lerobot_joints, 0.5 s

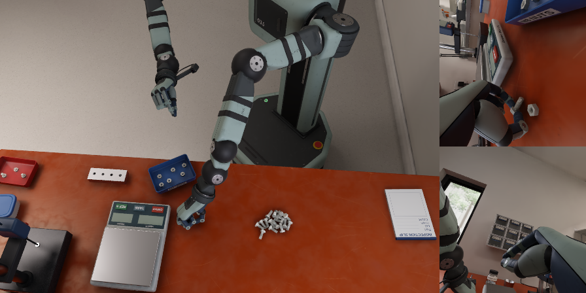R joints 92 31 63 100 -38 14 -66, 565 73 203, 29 89 -36, 59 13 79, 0, tips 13 35 104, 15 44 106, 5 37 57, -8 35 51. L joints 103 -14 -47 64 -29 6 -1, 696 301 2, 16 40 -90, -92 39 1, 3, tips 17 -28 90, 16 -48 91, 5 -38 53, -9 -36 47. Torso joints 621. Camera 801 651 1006, -28 -43 -86, -78 63 -6
{"right_j1.pos": 91.8, "right_j2.pos": 30.8, "right_j3.pos": 63.4, "right_j4.pos": 99.7, "right_j5.pos": -37.7, "right_j6.pos": 14.0, "right_j7.pos": -65.9, "right_grip.pos": 0, "right_thumb_x.pos": 12.5, "right_thumb_y.pos": 34.9, "right_thumb_z.pos": 103.9, "right_index_x.pos": 15.3, "right_index_y.pos": 43.8, "right_index_z.pos": 105.6, "right_middle_x.pos": 5.3, "right_middle_y.pos": 36.5, "right_middle_z.pos": 57.4, "right_ring_x.pos": -8.5, "right_ring_y.pos": 34.8, "right_ring_z.pos": 51.1, "left_j1.pos": 102.5, "left_j2.pos": -13.5, "left_j3.pos": -47.0, "left_j4.pos": 64.0, "left_j5.pos": -29.1, "left_j6.pos": 6.2, "left_j7.pos": -1.3, "left_grip.pos": 3, "left_thumb_x.pos": 16.9, "left_thumb_y.pos": -27.8, "left_thumb_z.pos": 90.1, "left_index_x.pos": 16.2, "left_index_y.pos": -48.0, "left_index_z.pos": 91.2, "left_middle_x.pos": 5.4, "left_middle_y.pos": -37.7, "left_middle_z.pos": 53.0, "left_ring_x.pos": -8.8, "left_ring_y.pos": -36.1, "left_ring_z.pos": 47.1, "t1.pos": 620.9}

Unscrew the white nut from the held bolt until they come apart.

{"right_j1.pos": 91.8, "right_j2.pos": 30.4, "right_j3.pos": 63.4, "right_j4.pos": 99.2, "right_j5.pos": -37.7, "right_j6.pos": 13.9, "right_j7.pos": -65.9, "right_grip.pos": 0, "right_thumb_x.pos": 12.4, "right_thumb_y.pos": 38.7, "right_thumb_z.pos": 102.5, "right_index_x.pos": 15.5, "right_index_y.pos": 40.7, "right_index_z.pos": 104.5, "right_middle_x.pos": 5.3, "right_middle_y.pos": 36.5, "right_middle_z.pos": 57.5, "right_ring_x.pos": -8.4, "right_ring_y.pos": 34.9, "right_ring_z.pos": 51.1, "left_j1.pos": 102.7, "left_j2.pos": -13.6, "left_j3.pos": -47.1, "left_j4.pos": 64.2, "left_j5.pos": -29.3, "left_j6.pos": 6.2, "left_j7.pos": -1.3, "left_grip.pos": 0, "left_thumb_x.pos": 16.9, "left_thumb_y.pos": -34.7, "left_thumb_z.pos": 88.1, "left_index_x.pos": 16.5, "left_index_y.pos": -42.1, "left_index_z.pos": 88.3, "left_middle_x.pos": 5.4, "left_middle_y.pos": -37.8, "left_middle_z.pos": 53.0, "left_ring_x.pos": -8.7, "left_ring_y.pos": -35.4, "left_ring_z.pos": 47.5, "t1.pos": 620.9}
